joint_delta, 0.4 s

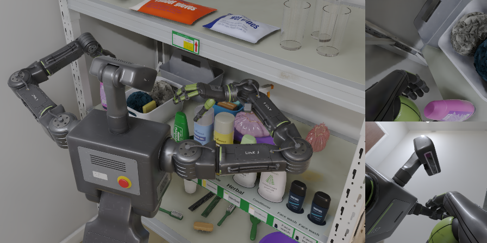R joints 103 75 -86 121 5 74 104, 229 -145 308, -37 67 -64, -32 55 77, 93, tips 15 -7 125, 21 101 126, 4 101 126, -12 100 122, -27 101 104. L joints 106 65 -84 101 76 -77 13, 531 345 205, 8 25 -96, -95 31 0, 54, tips 15 -12 125, 21 -82 125, 4 -81 125, -13 -82 122, -28 -85 109. Torso joints 451. Base. Camera -838 -528 1065, 76 29 -58, 35 -94 -1

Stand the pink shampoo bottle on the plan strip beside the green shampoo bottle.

R500500500500500500500499t500500500m500500500r500500500l500500500 L493504498503496507500501t500501499i500500500m500500500r500500500l500499500 B500500500
